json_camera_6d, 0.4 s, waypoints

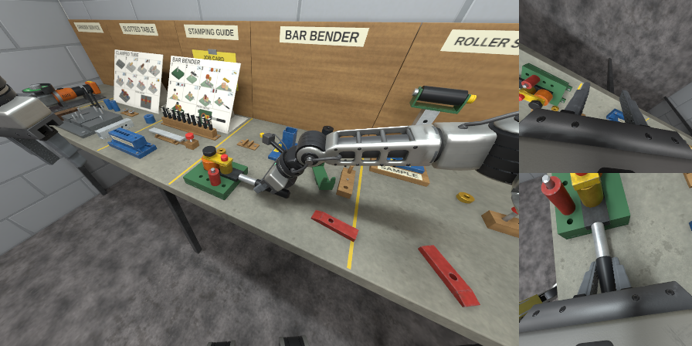R 4 38 525, -51 43 74, 46 -59 66, 25. L -397 -29 350, 2 62 78, -99 -8 9, 55. Base. Head -3 42. Camera 411, 0 -74 -67
{"right": {"position": [0.004, 0.038, 0.525], "rotation": [-0.723, -0.682, -0.108, 0.461, -0.593, 0.660], "gripper": 0.025}, "left": {"position": [-0.397, -0.029, 0.350], "rotation": [-0.121, 0.778, -0.616, -0.992, -0.084, 0.089], "gripper": 0.055}, "base": [0.000, 0.000, 0.000], "head": [-0.053, 0.733]}

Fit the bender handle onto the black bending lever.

{"right": {"position": [0.003, 0.038, 0.525], "rotation": [-0.723, -0.682, -0.110, 0.460, -0.594, 0.661], "gripper": 0.042}, "left": {"position": [-0.397, -0.029, 0.350], "rotation": [-0.123, 0.777, -0.617, -0.992, -0.084, 0.091], "gripper": 0.055}, "base": [0.000, 0.000, 0.000], "head": [-0.054, 0.733]}
